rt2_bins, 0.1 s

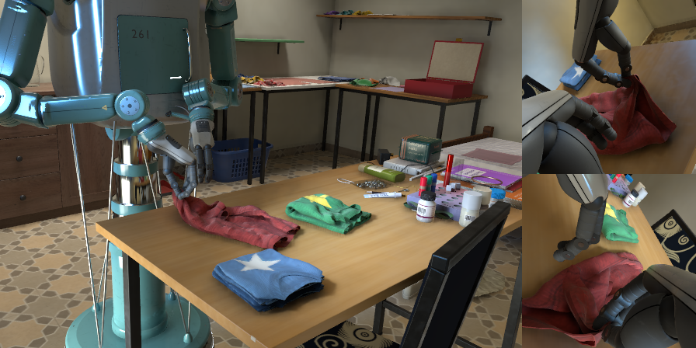R 336 -67 73, -3 -3 -100, 71 70 -4, 0, tips 9 50 120, 22 53 125, 4 56 125. L 268 41 82, 2 -1 -100, -92 38 -2, 48, tips 15 -15 124, 21 -78 126, 4 -78 126. Base. Camera 1267 -648 440, -71 64 -28, 66 75 4

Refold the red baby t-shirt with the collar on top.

0 124 127 123 129 127 129 255 128 128 128 128 128 128 128 128 128 128 127 126 128 127 127 124 128 128 128 128 128 128 129 127 128 128 128 128
